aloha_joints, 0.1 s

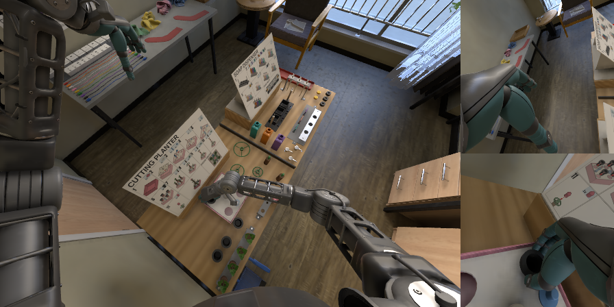R joints 30 21 -75 87 59 -46 -38, 346 69 71, -2 1 -100, -2 100 1, 44, tips 16 17 124, 24 76 125, 6 75 125, -10 43 56. L joints 79 26 -43 77 50 -94 22, 680 185 600, 0 0 -100, -98 18 0, 96, tips 15 12 123, 21 -106 124, 4 -106 125, -13 -107 122. Torso joints 554. Base. Head -10 66. Camera 219 -10 895, 40 -7 -91, -17 -99 0
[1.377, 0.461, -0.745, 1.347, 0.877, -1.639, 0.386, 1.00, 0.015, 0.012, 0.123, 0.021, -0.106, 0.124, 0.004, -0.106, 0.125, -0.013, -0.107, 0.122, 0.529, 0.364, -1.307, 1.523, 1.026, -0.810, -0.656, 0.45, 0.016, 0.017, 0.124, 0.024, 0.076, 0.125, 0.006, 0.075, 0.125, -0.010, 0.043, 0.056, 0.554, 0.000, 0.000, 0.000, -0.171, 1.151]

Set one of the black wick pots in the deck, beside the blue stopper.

[1.377, 0.461, -0.745, 1.347, 0.877, -1.639, 0.386, 1.00, 0.015, 0.012, 0.123, 0.021, -0.106, 0.124, 0.004, -0.106, 0.125, -0.013, -0.107, 0.122, 0.532, 0.367, -1.305, 1.531, 1.026, -0.816, -0.652, 0.31, 0.016, 0.021, 0.124, 0.024, 0.074, 0.125, 0.006, 0.073, 0.125, -0.010, 0.042, 0.056, 0.554, 0.000, 0.000, 0.000, -0.168, 1.150]
